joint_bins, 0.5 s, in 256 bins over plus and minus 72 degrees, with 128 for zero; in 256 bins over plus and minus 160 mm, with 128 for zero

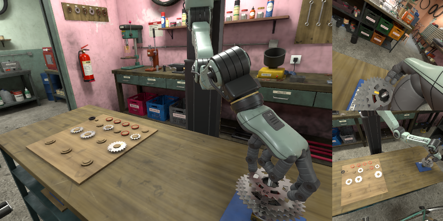R joints -17 52 55 23 -80 -37, 773 315 154, -4 -1 -100, 55 83 -3, 70, tips 20 14 149, 30 101 150, 8 105 150, -14 52 67. Torso joints 645. Base. Camera 1150 226 450, -86 -36 -37, -36 93 -5

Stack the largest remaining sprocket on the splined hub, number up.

129 126 130 131 130 125 121 128 128 128 128 128 128 128 128 128 128 128 128 128 128 128 128
